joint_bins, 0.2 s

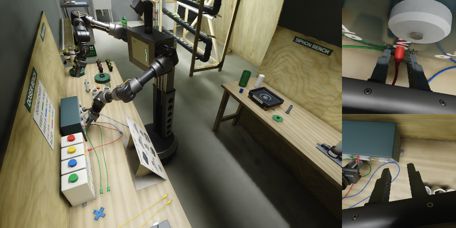R joints 112 40 -111 125 -71 -19 -7, 545 -260 357, 49 0 -87, 0 -100 0, 29. L joints 67 1 -108 63 -32 -37 -58, 636 -28 64, 57 -18 -80, -30 -95 0, 30. Torso joints 859. Base. Camera 862 1099 1071, -53 -53 -66, -74 67 6

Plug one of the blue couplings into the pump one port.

128 128 128 128 128 128 128 66 133 135 134 148 116 119 137 68 128 128 128 128
